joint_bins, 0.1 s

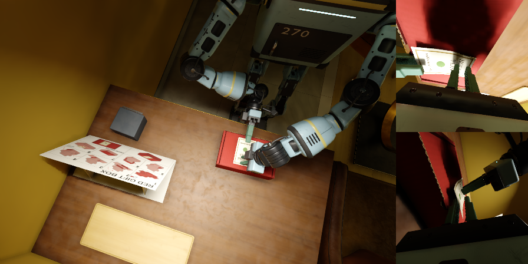R joints 59 32 -106 112 -35 -91 18, 439 -122 97, 98 -3 -21, 21 -1 98, 14. L joints 90 -12 -113 38 -64 55 -49, 527 -126 92, 0 -35 -94, 100 -4 1, 14. Torso joints 510. Base. Camera 735 -281 1074, -28 -5 -96, -19 98 0

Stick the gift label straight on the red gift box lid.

125 128 127 132 125 123 126 32 128 128 128 128 128 128 128 33 128 128 128 128
